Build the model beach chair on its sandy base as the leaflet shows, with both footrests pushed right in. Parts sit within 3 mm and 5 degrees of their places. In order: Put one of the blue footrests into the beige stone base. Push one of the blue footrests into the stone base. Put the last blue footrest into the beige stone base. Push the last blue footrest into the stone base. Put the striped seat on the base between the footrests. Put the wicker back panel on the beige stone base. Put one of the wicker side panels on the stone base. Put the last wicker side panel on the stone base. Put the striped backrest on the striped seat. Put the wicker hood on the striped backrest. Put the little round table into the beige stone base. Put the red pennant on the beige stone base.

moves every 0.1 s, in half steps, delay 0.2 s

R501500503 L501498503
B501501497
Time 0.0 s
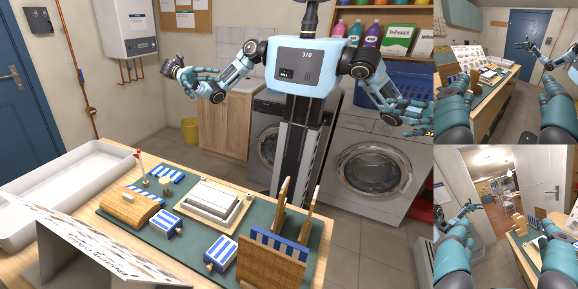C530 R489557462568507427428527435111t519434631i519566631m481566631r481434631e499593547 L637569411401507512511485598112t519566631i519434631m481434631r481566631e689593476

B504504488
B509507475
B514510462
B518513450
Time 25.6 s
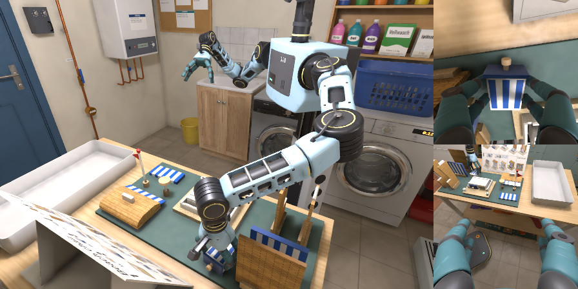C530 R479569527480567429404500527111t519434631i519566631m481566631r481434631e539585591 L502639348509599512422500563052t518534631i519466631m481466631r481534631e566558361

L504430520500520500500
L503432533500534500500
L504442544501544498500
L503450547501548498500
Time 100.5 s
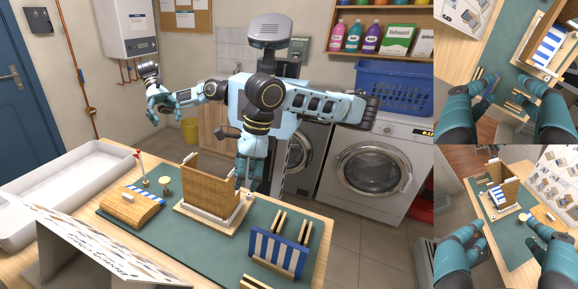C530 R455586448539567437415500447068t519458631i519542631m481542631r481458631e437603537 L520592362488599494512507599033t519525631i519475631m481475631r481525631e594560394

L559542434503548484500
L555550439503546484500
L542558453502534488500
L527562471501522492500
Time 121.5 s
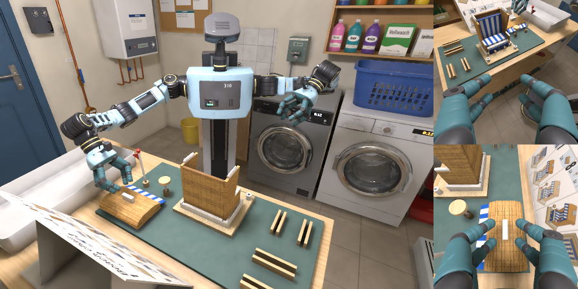C530 R424620396556577468450500414031t519476631i519524631m481524631r481476631e400599487 L567586451434567466454500589045t519531631i519469631m481469631r481531631e633580534

R531542485
R528538486
R520530490
R515518494
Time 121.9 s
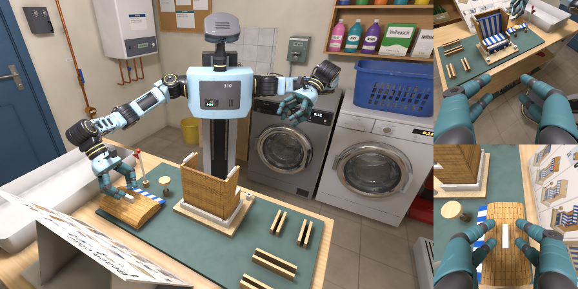C530 R428626393556577468450501414031t519476631i519524631m481524631r481476631e402601486 L567586451434567466454500589045t519531631i519469631m481469631r481531631e633580534

hold
hold
hold
R499498502
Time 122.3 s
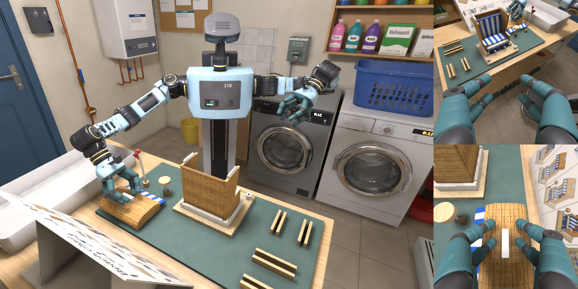C530 R430628392556577468450500414031t519476631i519524631m481524631r481476631e403602485 L567586451434567466454500589045t519531631i519469631m481469631r481531631e633580534

hold
Rt500505500i500495500m500495500r500505500
hold
Rt500505500i500495500m500495500r500505500
Rt500505500i500495500m500495500r500505500
Rt500505500i500495500m500495500r500505500
Rt500505500i500495500m500495500r500505500
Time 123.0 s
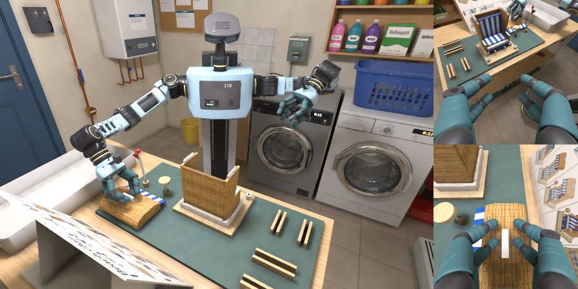C530 R430628392556577468450500414021t519481631i519519631m481519631r481481631e403602485 L567586451434567466454500589045t519531631i519469631m481469631r481531631e633580534

Rt500505500i500495500m500495500r500505500
Rt500505500i500495500m500495500r500505500
Rt500505500i500495500m500495500r500501500
Rt500505500i500495500m500497500r500499500
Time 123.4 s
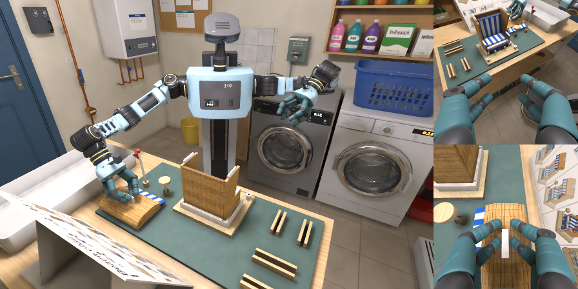C530 R430628392556577468450500414009t519488631i519513631m481513631r481486631e403602485 L567586451434567466454500589045t519531631i519469631m481469631r481531631e633580534

Rt500505500i500495500m500500499
Rt500504500i500495500m500500499
Rt500502499i500496498m500493498r500507498
Rt500509495i500486492m500482493r500518493
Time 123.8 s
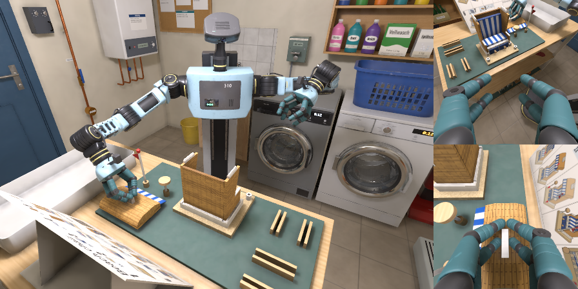C530 R430628392556577468450500414000t519494631i519508631m481512631r481485632e403602485 L567586451434567466454500589045t519531631i519469631m481469631r481531631e633580534

Rt500504497i500494496m500490497r500509497
Rt500501499i500497498m500494498r500505498
Ri500498499
hold
Rt500501499
hold
hold
R501498503
Rt500502500i500497499
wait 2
Rt500502499
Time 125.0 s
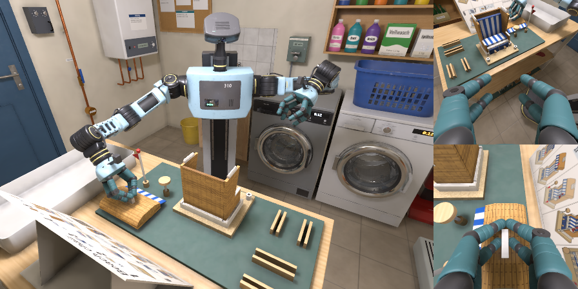C530 R430628392556577468450500414000t519494630i519507630m481511631r481486631e403602485 L567586451434567466454500589045t519531631i519469631m481469631r481531631e633580534

hold
R501496503
R501476503
R503448503
R508412503
R514386503
R525370502
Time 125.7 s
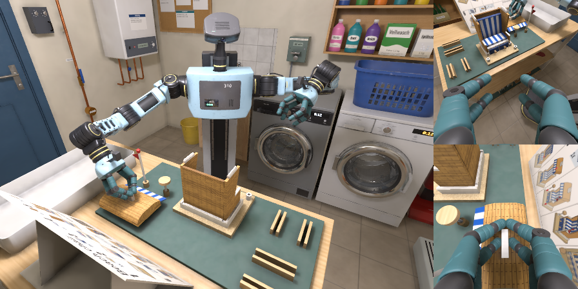C530 R431622392556577468450500414000t519494630i519507630m481511631r481486631e403600484 L567586450434567466454500589045t519531631i519469631m481469631r481531631e633580534

R533364503
R541364504
R544364502
R552368503
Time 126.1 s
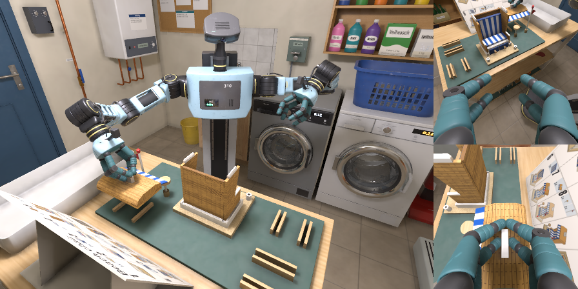C530 R435601392556577468450500414000t519494630i519507630m481511631r481486631e405590480 L567586451434567466454500589045t519531631i519469631m481469631r481531631e633580534

R563376503
R583392504
R602412504
R620438503
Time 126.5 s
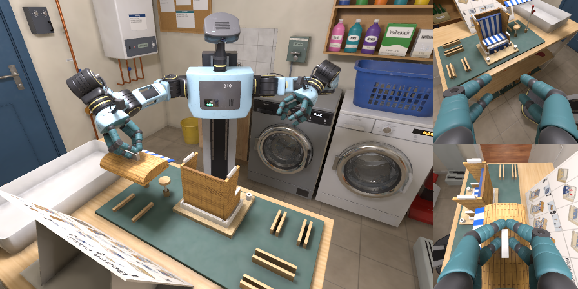C530 R445582392556577468450500414000t519494630i519507630m481511631r481486631e412579475 L567586451434567466454500589045t519531631i519469631m481469631r481531631e633580534

R630462503e560486474
R635480502e561498477
R637490503
R637494503
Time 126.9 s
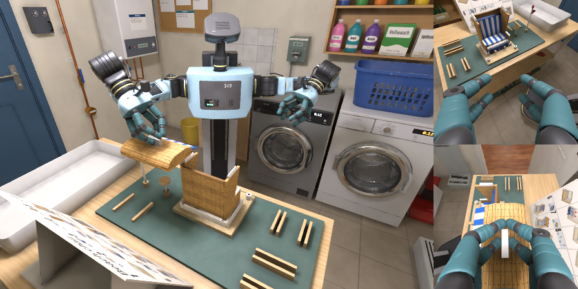C530 R465574392555577468450500414000t519494630i519507630m481511631r481486631e421576471 L567587451434567466454500589045t519531631i519469631m481469631r481531631e633580534

R638496504
R632504504
R621516504
R586528502
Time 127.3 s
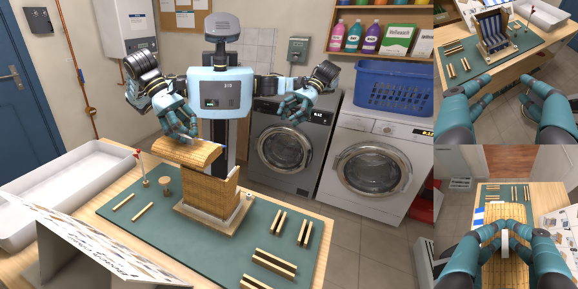C530 R487574392555577468450500414000t519494630i519507630m481511631r481486631e431574468 L567587451434567466454500589045t519531631i519469631m481469631r481531631e633580534

R548536502
R516528503
R503516503
R499504504
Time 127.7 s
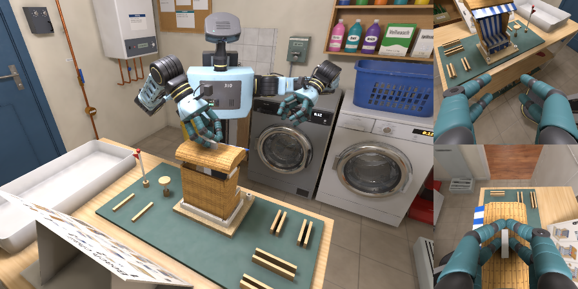C530 R498579392555577468450500414000t519494630i519507630m481511631r481486631e436577467 L567587451434567466454500589045t519531631i519469631m481469631r481531631e633580534

R499500504
hold
hold
hold
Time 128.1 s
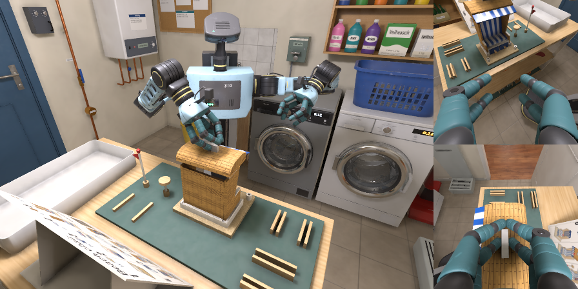C530 R498579392556577468450500414000t519494630i519507630m481511631r481486631e436577467 L567587451434567466454500589045t519531631i519469631m481469631r481531631e633580534

hold
hold
hold
hold
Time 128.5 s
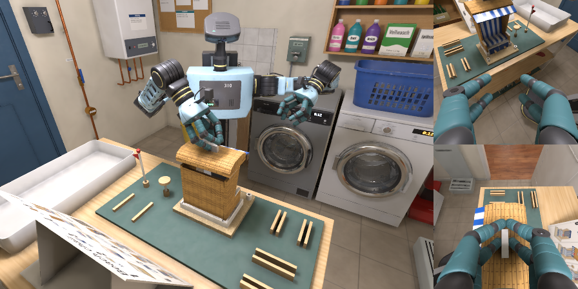C530 R498579392556577468450500414000t519494630i519507630m481511631r481486631e436577467 L567586451434567466454500589045t519531631i519469631m481469631r481531631e633580534

R497506503500502500500
R497512503
R496518501
R497518501
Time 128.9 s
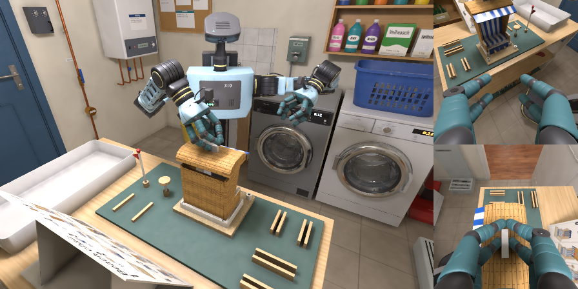C530 R498580392555577468449500414000t519494630i519507630m481511631r481486631e435578467 L567587451434567466454500589045t519531631i519469631m481469631r481531631e633580534

R497520501
R497520503
hold
R497508503
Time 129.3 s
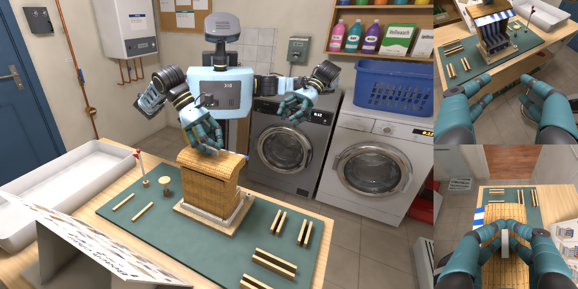C530 R498584391555577467449500414000t519494630i519507630m481511631r481486631e435580467 L567587451434567466454500589045t519531631i519469631m481469631r481531631e633580534

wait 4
R497500503
R495500502
hold
hold
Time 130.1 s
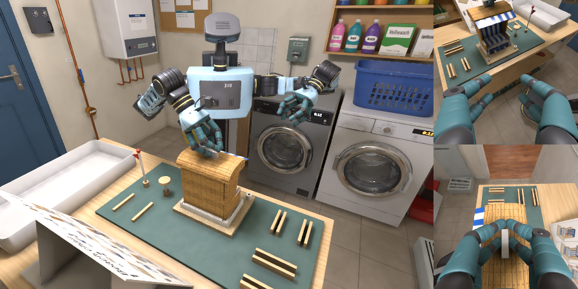C530 R498585392555577467449500414000t519494630i519507630m481511631r481487631e434581467 L567587451434567466454500589045t519531631i519469631m481469631r481531631e633580534

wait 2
Rt500498500i500501500m500498499r500503499
Rt500491500i500508500m500505499r500497499
Rt500486501i500513501m500510500r500493500
Ri500512501m500510500r500493500
hold
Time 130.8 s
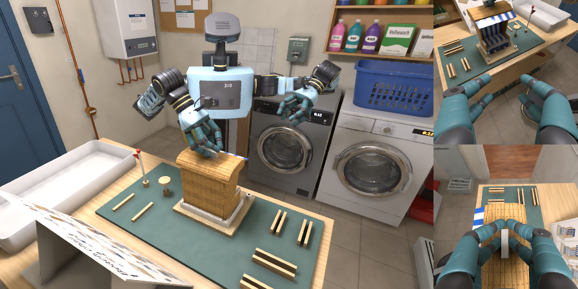C530 R498585391555577467449500414006t519488630i519511631m481513631r481485631e434581467 L567586451434567466454500589045t519531631i519469631m481469631r481531631e633580534

Rm500503500r500498500
hold
hold
hold
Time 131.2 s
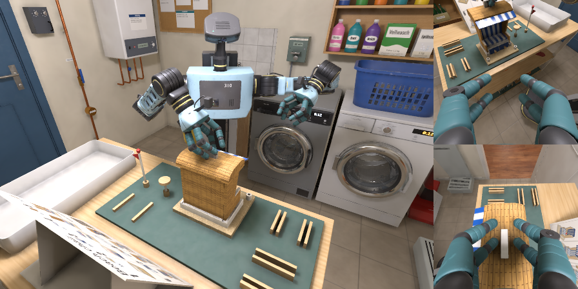C530 R498585391555577467449500414025t519479631i519521632m481521631r481479631e434581467 L567586451434567466454500589045t519531631i519469631m481469631r481531631e633580534

R489482507 L490500499505500491500t500508500i500492500m500492500r500508500
R478466516 L480502497508498482500
R460450531 L454504497514496471500
R441448549499500497500e454506510 L429508497519494464500
R424466571497500497500e428528519 L398512503518490466500
R412490588498498495500 L375516507516488472500
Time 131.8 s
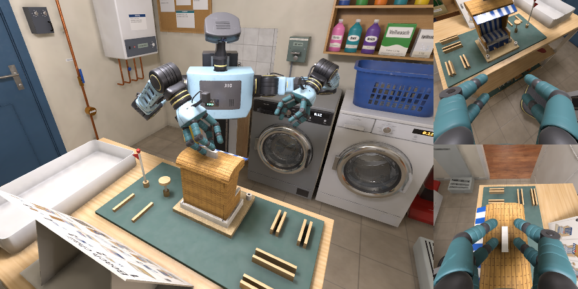C530 R494580394555577467449500414025t519479631i519521632m481521631r481479631e430580468 L564587450441575469453499588060t519538631i519462631m481462631r481538631e632577524

R406508599498498495500 L360518513510486482500
R406516607498496493500 L354520517506486489500e447456391
R406520607 L354520519502484494500e439452396
R408522608499496496500 L354520519501484496500
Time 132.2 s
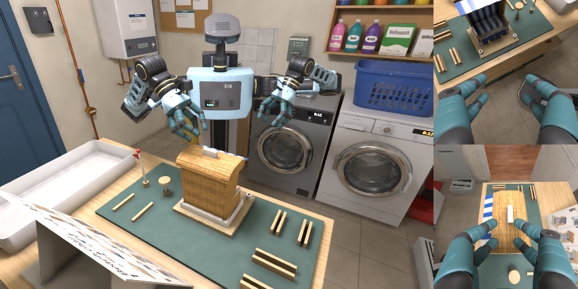C530 R481578407557574465449499414025t519479631i519521632m481521631r481479631e414589474 L545590450455585473447499585061t519539631i519461631m481461631r481538631e626571505

R406522607499496496500 L354522519501486496500
R406522607498496493500 L354522519503486497500
R406522607498496493500e413532610 L354522519503486499500
R408520608500496494500 L353522515503486499500e372456417
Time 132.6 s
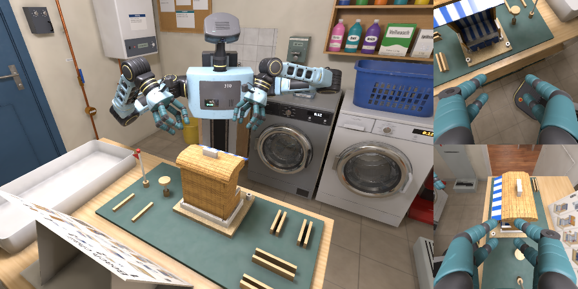C530 R466581423560571464450499414025t519479631i519521632m481521631r481479631e398596488 L522594453461587471440500580061t519539631i519461631m481461631r481539631e612563488

R408520608499496496500 L357524503500486500500
R411520605499496496500e436506643 L361528486497488503500
R426518593499496497500e459512619 L371532462494490506500
R443514573501496498500e483526581 L381534440490492511500
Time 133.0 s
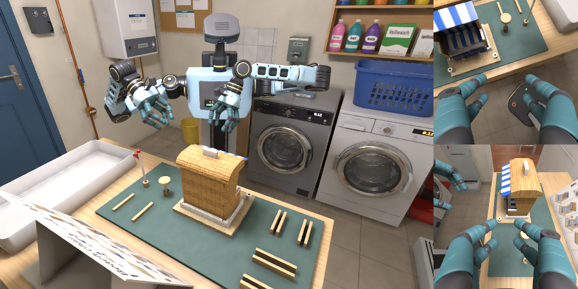C530 R451584440564568463450500413025t519479631i519521632m481521631r481479631e384599510 L498598454465588469434500575061t519539631i519461631m481461631r481539631e591556476

R467508548e496524541 L396538415487494514500
R485504524e500514519 L410540399483496518500
R497502509502498501500e500502506 L418538389483498518500
R501500504 L423540386483498519500
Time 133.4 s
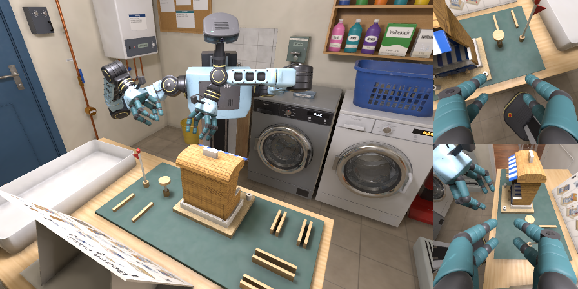C530 R442586451565567464452500412025t519479631i519521632m481521631r481479631e383603520 L479603445463585464430500572061t519539631i519461631m481461631r481539631e575558470

L425544387483498518500
L427548392483500518500
L440550411485500512500
L455548436
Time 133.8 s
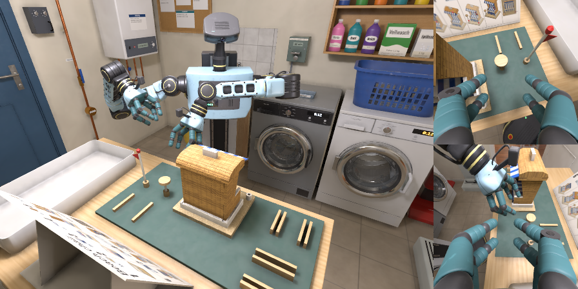C530 R442586451565567465452500412025t519479631i519521632m481521631r481479631e382603520 L465610427456579457430499571061t519539631i519461631m481461631r481539631e563565467

L475534462
L489518482
hold
hold
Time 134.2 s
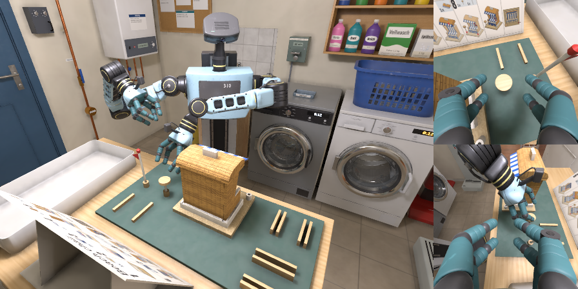C530 R441586451565567465452500412025t519479631i519521632m481521631r481479631e382603520 L457617416453575454430500571061t519539631i519461631m481461631r481539631e556571466

hold
hold
hold
R503498503
R505498504 L504498499
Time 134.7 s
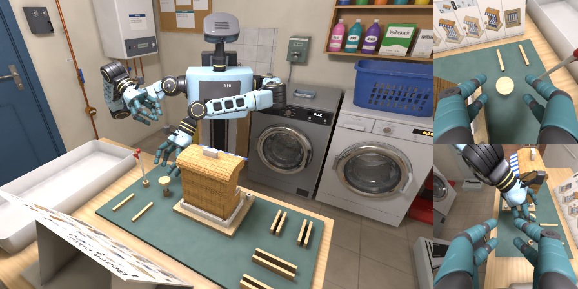C530 R441586451565567465452500412025t519479631i519521632m481521631r481479631e382603520 L457617416453575453430500571061t519539631i519461631m481461631r481539631e556571466

hold
R506498502
L504498501
hold
hold
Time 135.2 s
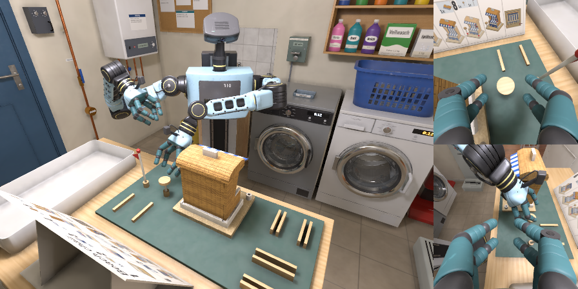C530 R442586451565567465452500412025t519479631i519521632m481521631r481479631e382602520 L458617415453575453430500571061t519539631i519461631m481461631r481539631e556571466

hold
L497510497499500502500
L489522490
L481536483
L477540479
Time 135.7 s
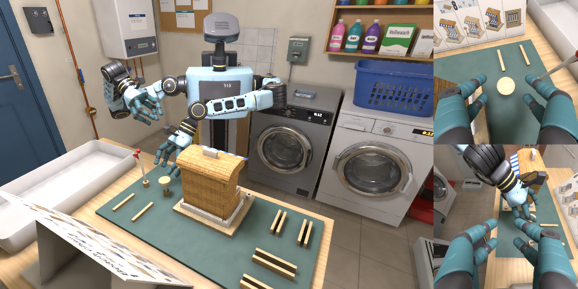C530 R442586451565567465452500412025t519479631i519521632m481521631r481479631e382602520 L457619415452574453430500571061t519539631i519461631m481461631r481539631e556572466

L479536482
L484526484
L493516491
hold
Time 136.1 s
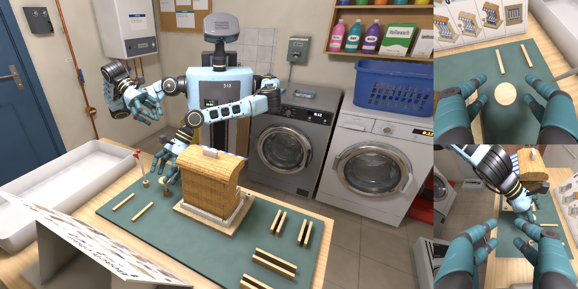C530 R442586451565567465452500412025t519479631i519521632m481521631r481479631e382602520 L453625411452574453430500571061t519539631i519461631m481461631r481539631e550576467

hold
hold
Lt500494500i500506500m500506500r500494500
Lt500488500i500512500m500512500r500488500
Lt500488500i500512500m500512500r500488500
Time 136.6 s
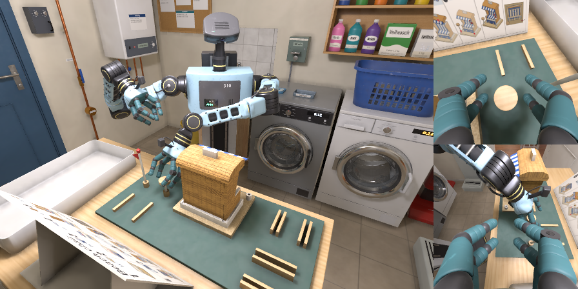C530 R442586451565567465452500412025t519479631i519521632m481521631r481479631e382602520 L453626410452574453430500571061t519539631i519462631m481462631r481538631e549577467

Li500508500m500508500r500492500
Lt500494499i500510498m500510498r500490498
Lt500487496i500521493m500521493r500479493
Lt500480493i500530487m500532487r500468487
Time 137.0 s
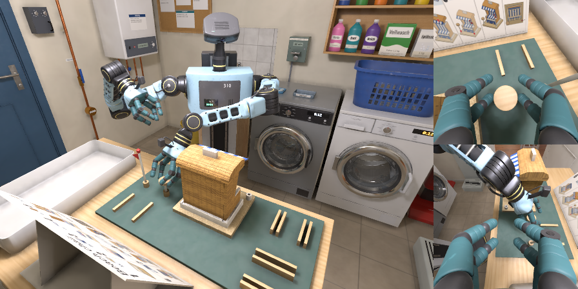C530 R442586451565567465452500412025t519479631i519521632m481521631r481479631e382602520 L453626410452574453430500571037t519526631i519473631m481472631r481528631e549577467

Lt500486495i500522491m500529489r500471489
Lt500509504i500487506m500503501r500497501
Li500480509
Lm500504501r500496501
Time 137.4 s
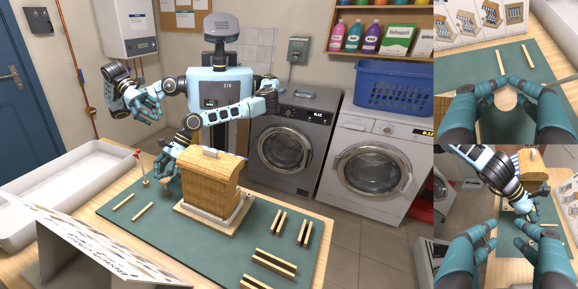C530 R442586451565567465452500412025t519479631i519521632m481521631r481479631e382602520 L453626410452574453430500571000t519510626i519497623m481474630r481525630e549577467

Li500491502m500506500r500494500
Lm500507499
Lr500493499
Lm500508498r500492498
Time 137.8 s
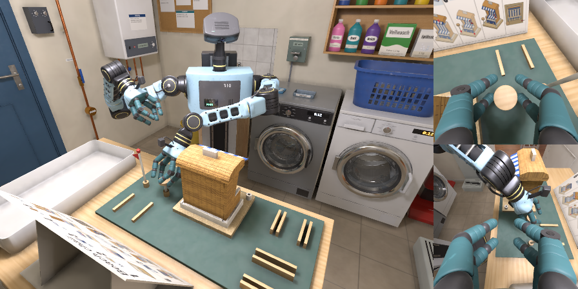C530 R442586451565567465452500412025t519479631i519521632m481521631r481479631e382602520 L453626411452574453430500571029t519523631i519478631m481473632r481527632e549577467

L501492503m500509498
L501480503r500491498
L503464503m500510498
L503448503r500490497
L513438517m500511497r500489497
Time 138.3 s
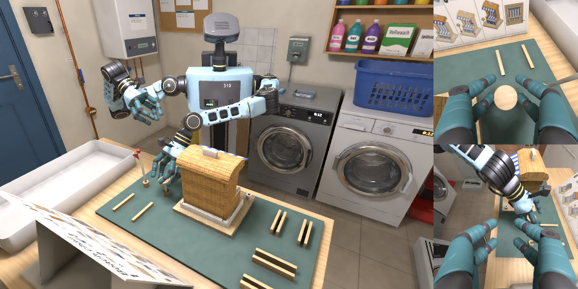C530 R442586451565567465452500412025t519479631i519521632m481521631r481479631e382602520 L453624410452574453430500571030t519523631i519477631m481474632r481526632e550576467

L530432542
L552440571m500512497r500488497
L570460596m500513497
L585482608m500513496r500487496
